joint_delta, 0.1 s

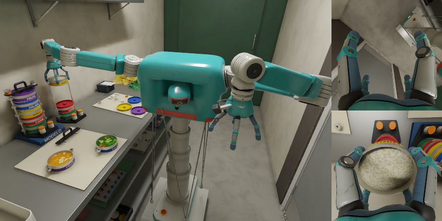R joints 84 77 107 60 -101 -94 -73, 63 -818 283, 1 0 -100, 69 -72 0, 108, tips 0 -62 124, 60 0 124, 0 60 123, -61 0 123. L joints 79 69 -48 110 -76 108 -28, 408 278 340, 0 0 -100, 0 -100 0, 126, tips 0 73 123, 73 0 123, 0 -73 123, -73 0 123. Torso joints 479. Base. Camera 961 236 696, -83 -29 -47, -33 95 0

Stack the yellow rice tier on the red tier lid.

R500498500504501501498485t500537498i445498488m497444488r558498488 L500501500500500500499500 B500500500
